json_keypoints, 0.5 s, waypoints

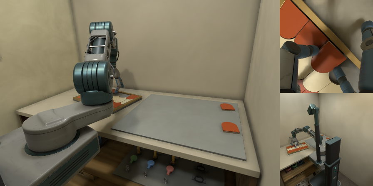R 654 195 40, 2 12 -99, -22 -97 -12, 51, tips 0 -35 157, 101 0 154, 0 36 157, -108 0 151. Base. Camera -218 -453 379, 84 43 -33, 43 -90 -5
{"arm": {"points": [650.9, 180.8, 159.3, 661.3, 229.6, 44.5, 645.8, 160.6, 35.9], "thumb": [0.0, -34.5, 156.7], "index": [101.5, 0.0, 154.4], "middle": [0.0, 35.7, 156.7], "ring": [-108.5, 0.0, 150.6]}, "base": [0.0, 0.0, 0.000]}

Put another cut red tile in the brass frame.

{"arm": {"points": [651.3, 178.4, 152.6, 660.2, 220.2, 37.0, 647.9, 165.4, 30.1], "thumb": [0.0, -27.4, 154.3], "index": [101.5, 0.0, 154.3], "middle": [0.0, 24.6, 153.2], "ring": [-108.8, 0.0, 150.4]}}
